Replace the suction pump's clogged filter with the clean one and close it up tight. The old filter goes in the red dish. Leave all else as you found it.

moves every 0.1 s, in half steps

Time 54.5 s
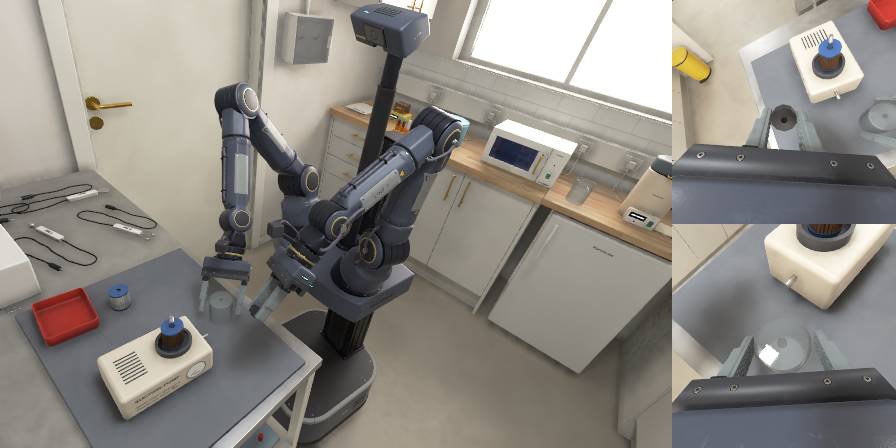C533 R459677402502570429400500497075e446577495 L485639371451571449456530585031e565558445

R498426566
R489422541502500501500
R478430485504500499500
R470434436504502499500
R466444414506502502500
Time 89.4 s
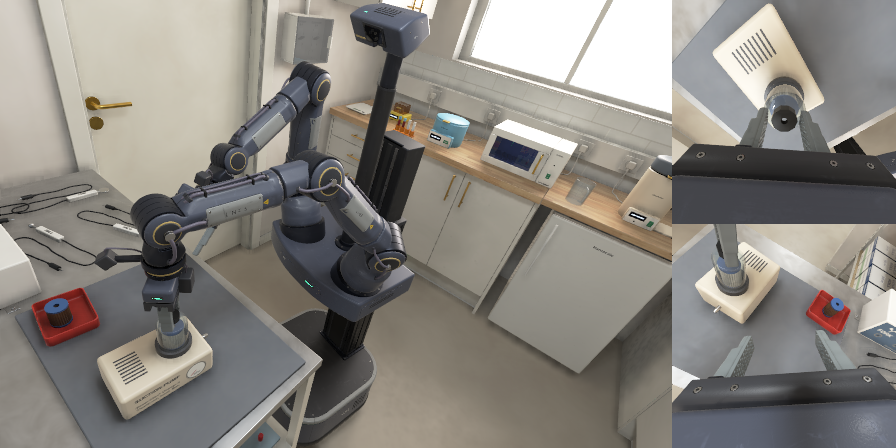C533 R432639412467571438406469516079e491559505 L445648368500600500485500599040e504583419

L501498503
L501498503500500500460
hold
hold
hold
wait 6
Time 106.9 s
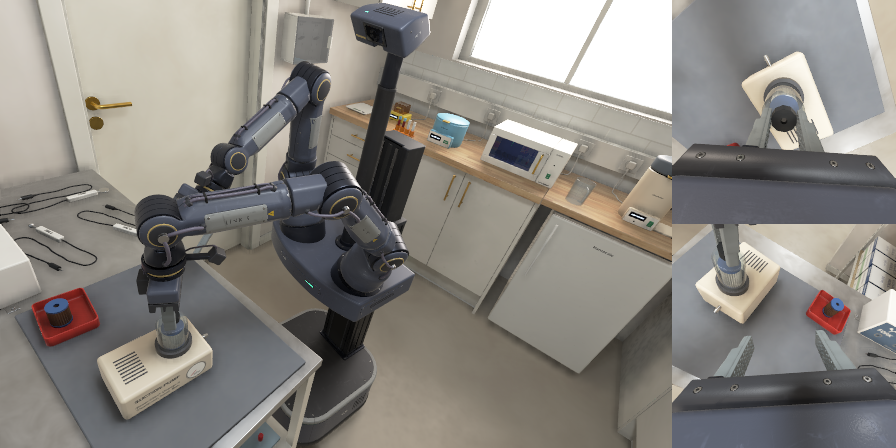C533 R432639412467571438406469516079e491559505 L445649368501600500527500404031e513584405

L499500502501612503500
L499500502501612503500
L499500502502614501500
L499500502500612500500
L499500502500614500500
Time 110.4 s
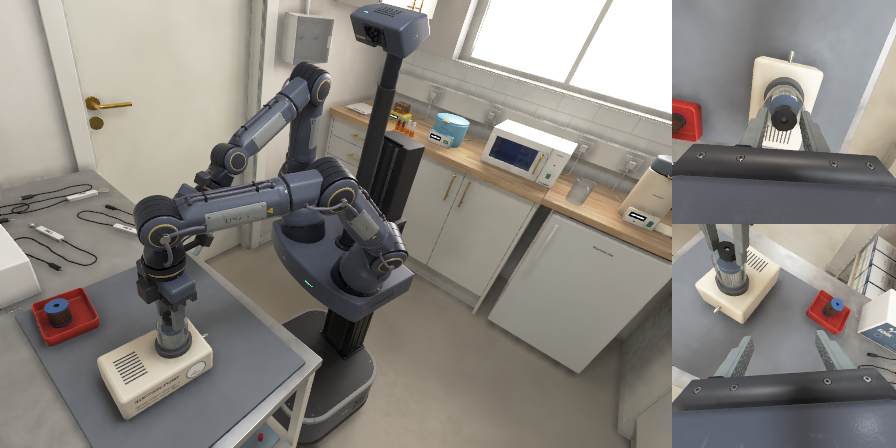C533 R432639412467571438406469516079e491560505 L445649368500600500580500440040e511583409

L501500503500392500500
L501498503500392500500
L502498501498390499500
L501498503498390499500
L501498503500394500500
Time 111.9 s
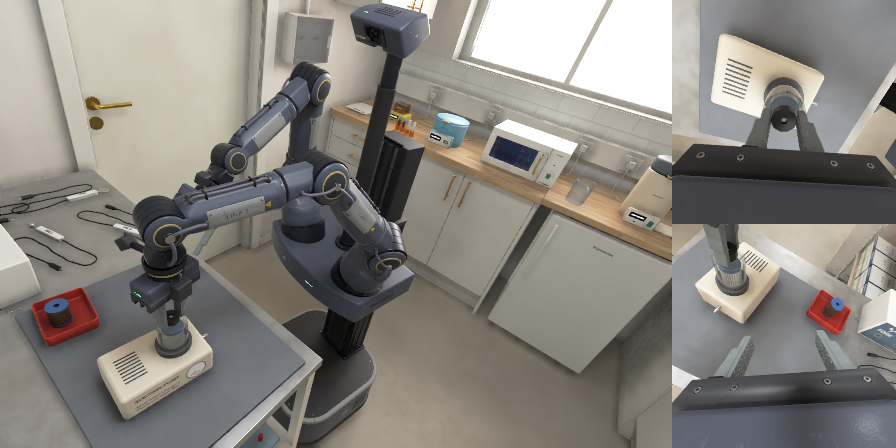C533 R432639412467571438406469516079e491560505 L445649368500600501546500589031e506583417

L502500501498504499500
L502500501498536499500
L502500501500574500500
L502500501500596500500
L500498500500602500500
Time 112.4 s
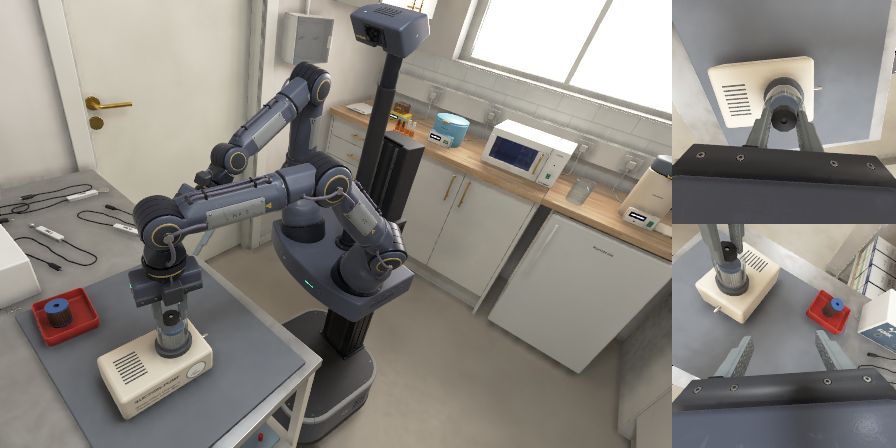C533 R432639412467571438406469516079e491560505 L445649368500600500586500551031e508582415

L500498500500602500500
L500498500500600500500
L500498500500602500500
L502498501500604500500
L502498501500604500500
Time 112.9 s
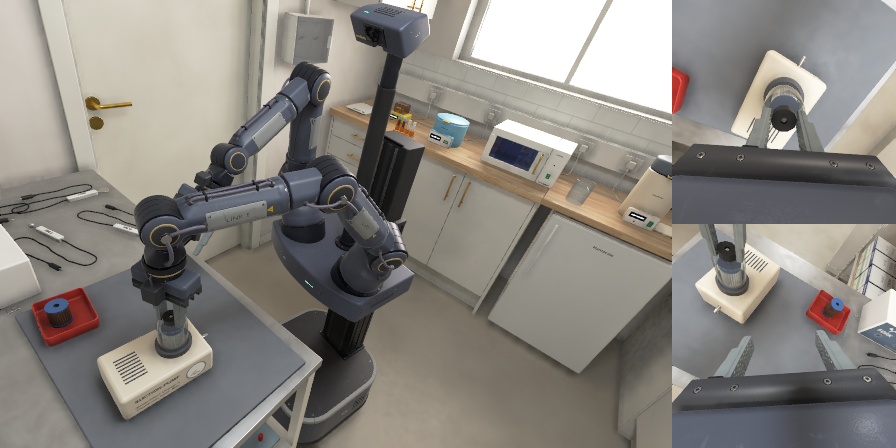C533 R432639412467571438406469516079e491560505 L445649368500600500592500460031e511583410

L500498500500602500500
L500498500500602500500
L500498500500600500500
L500498500500602500500
L500498500500600500500
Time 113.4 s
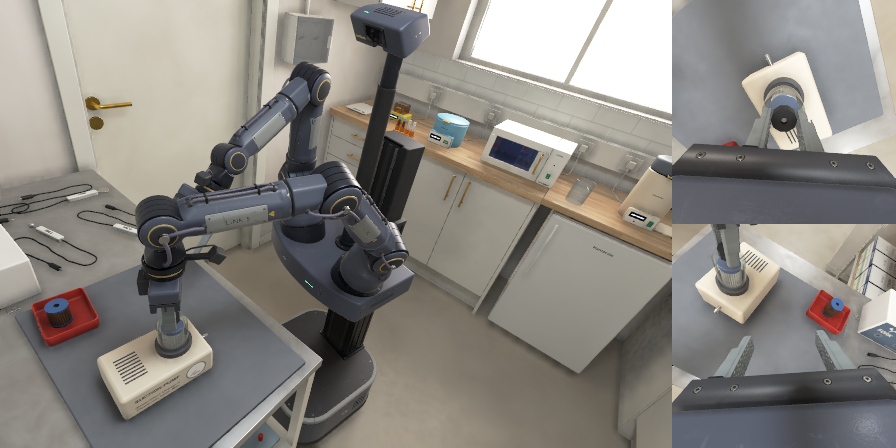C533 R432639412467571438406469516079e491560505 L445649368500600500520500402031e513583406

L500498500500602500500
L500498500500600500500
L500498500500600500500
L500498500502600501500
L500498500502578501500
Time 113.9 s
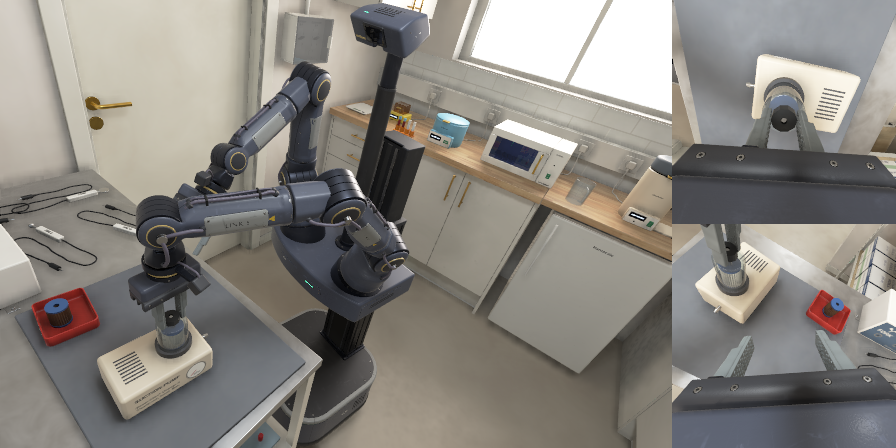C533 R432639412467571438406469516079e491560505 L445649368500600500435500424031e515585402

L500498500500550500500
L500498500500536500500
L500498500500532500500
L500498500500532500500
L500498500500532500500
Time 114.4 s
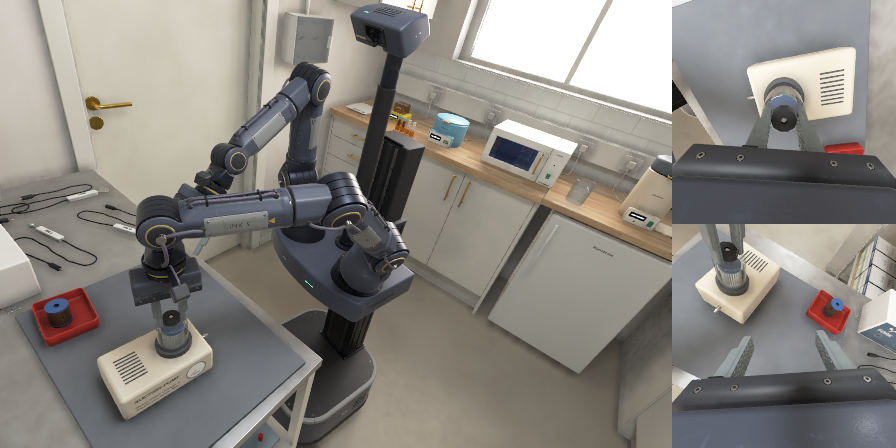C533 R432639412467571438406469516079e491560505 L445649368500600500414500450031e516585400

L500498500500530500500
L500498500500532500500
L500498500500526500500
L499498502500516500500
L499498502500512500500
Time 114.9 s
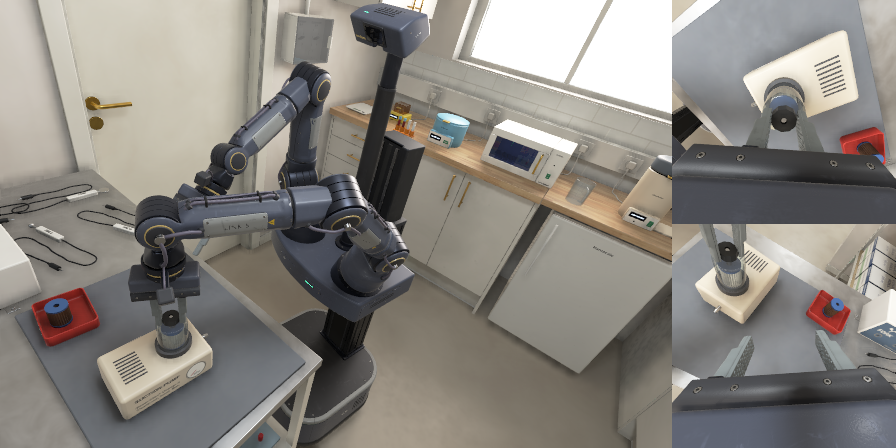C533 R432639412467571438406469516079e491560505 L445649368501600500405501468030e516586399

L499498502499510502500
L500498500499510502500
L500498500500512500500
L499498502500518500500
L499498502500524500500
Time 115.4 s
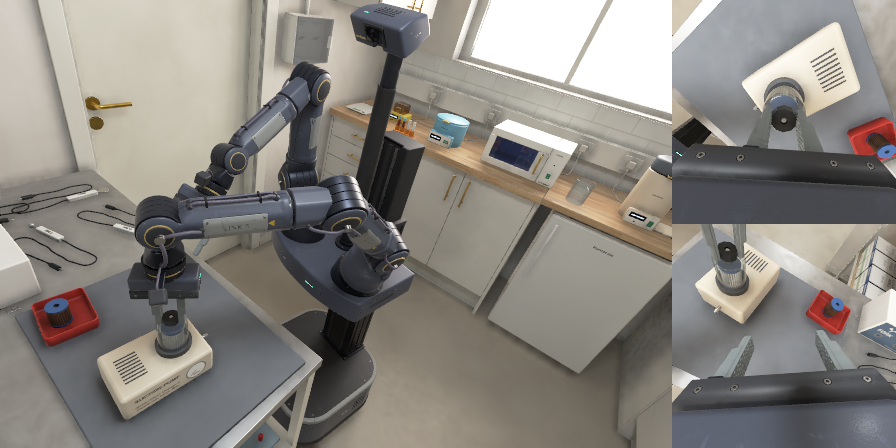C533 R432639412467571438406469516079e491560505 L445649368501600500401501483029e517586399

L499498502500530500500
L500498500500532500500
L500498500499534502500
L500498500499532502500
L499498502500526500500
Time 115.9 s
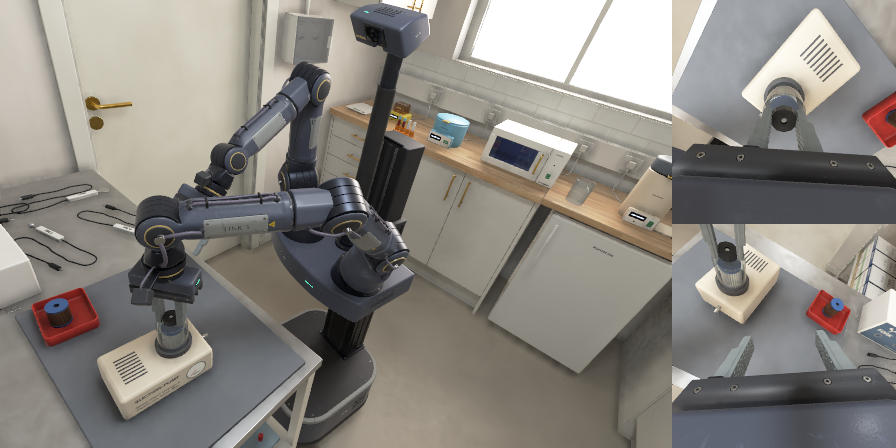C533 R432639412467571438406469516079e491560505 L445649368500600500400500507029e517587398

L501498503500492500500
hold
hold
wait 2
L501498503500506500500
L501498503500512500500
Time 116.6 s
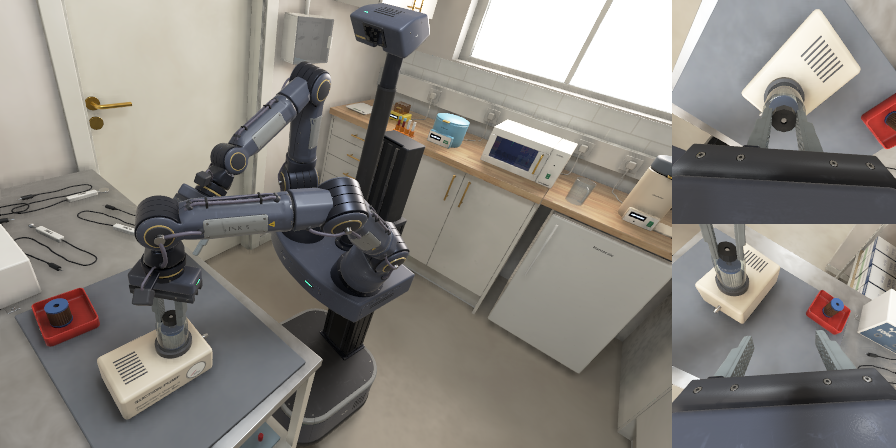C533 R432639412467571438406469516079e491560505 L445649368500600500400500505029e517587398

L501498503500514500500
hold
hold
L501498503500504500531
hold
hold
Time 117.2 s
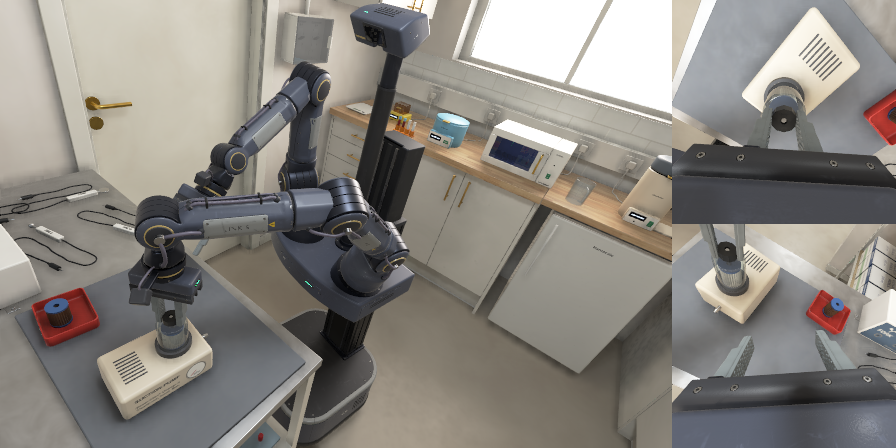C533 R432639412467571438406469516079e491560505 L445649368500600500400500510029e517587398

hold
hold
hold
L502494501
L504470501
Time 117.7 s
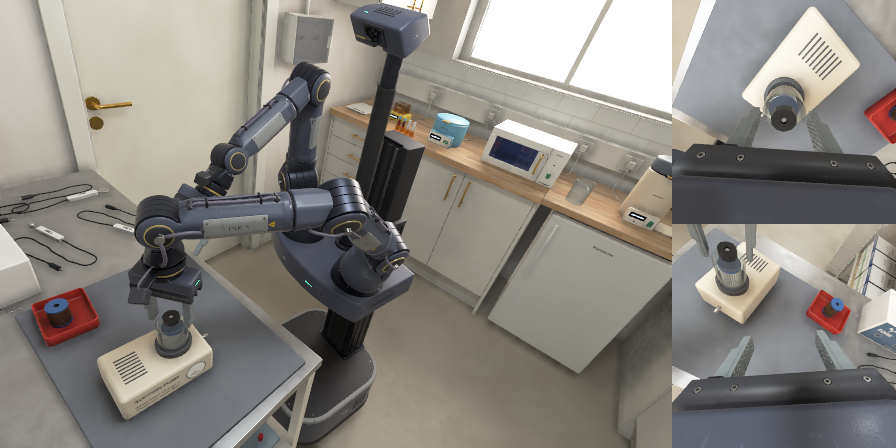C533 R432639412467571438406469516079e491560505 L445649368501600500401500511060e517587398

L507444504499500502500
L516438509494500511500
L526450512491500520500
L536468513489500528500
L539480515488500532500
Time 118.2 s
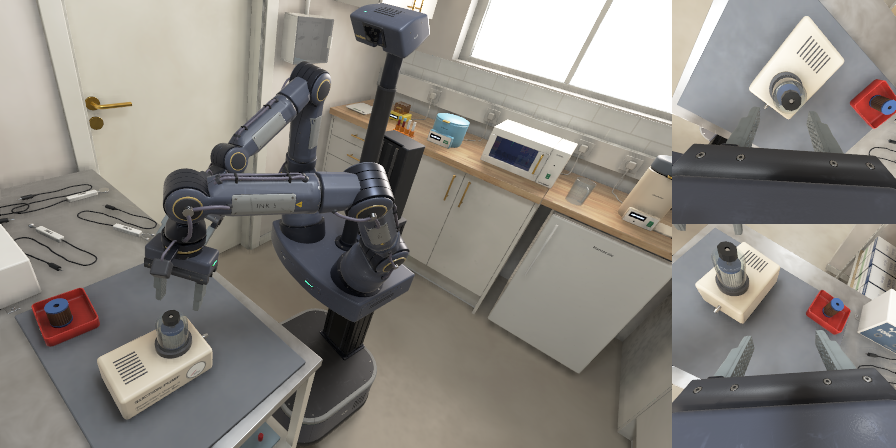C533 R432639412467571438406469516079e491560505 L449637370490599496401491511060e531577401

L541486517489500534500
L541486517489500534500
L545486518487500536500
L546486519487500536500
L544486520487500534500
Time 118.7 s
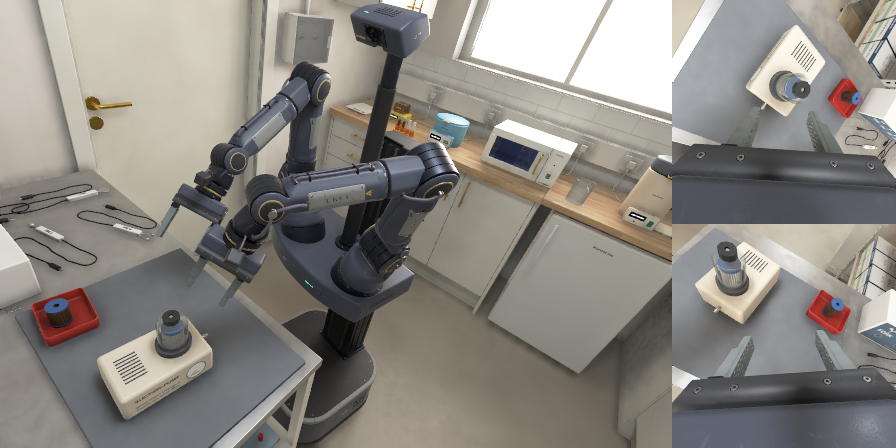C533 R432639412467571438406469516079e491560505 L461633374456588484410458515060e559566411

L541488517488500532500
L537488516489500528500
L529490513491500520500
L516494509494500511500
hold
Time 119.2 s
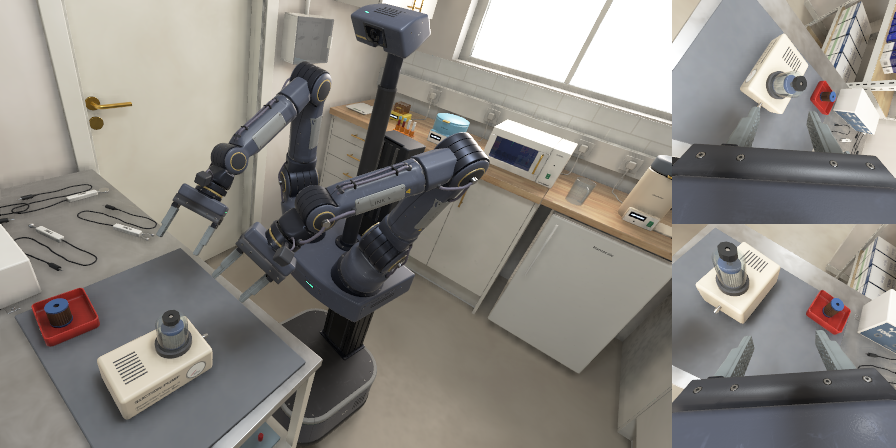C533 R432639412467571438406469516079e491560505 L470631378438575476422441519060e574563422

hold
hold
hold
hold
hold
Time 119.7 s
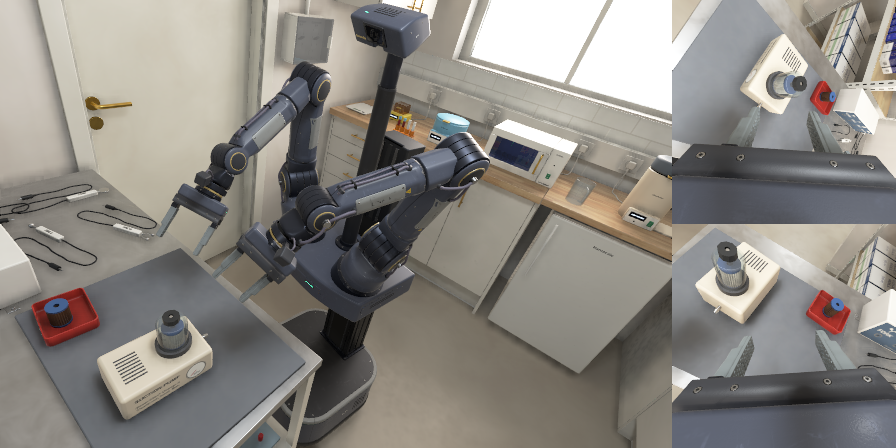C533 R432639412467571438406469516079e491560505 L470631377438575476421441519060e574563422

hold
hold
hold
hold
hold
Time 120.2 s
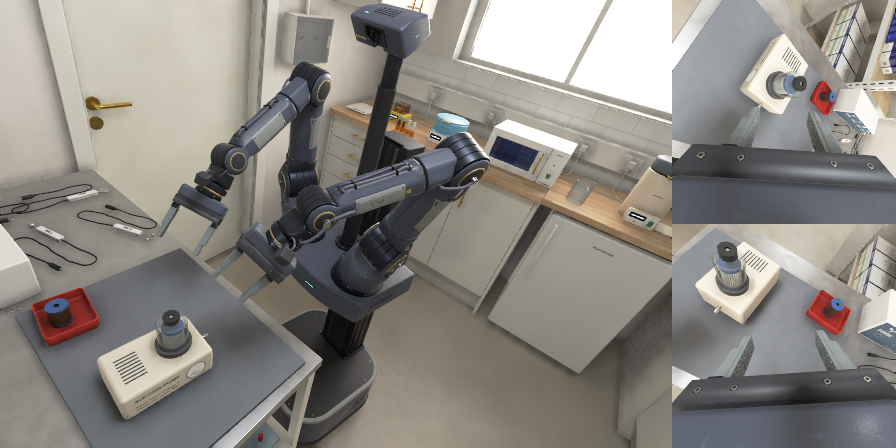C533 R432639412467571438406469516079e491560505 L470631377438575476421441519060e574563422

done
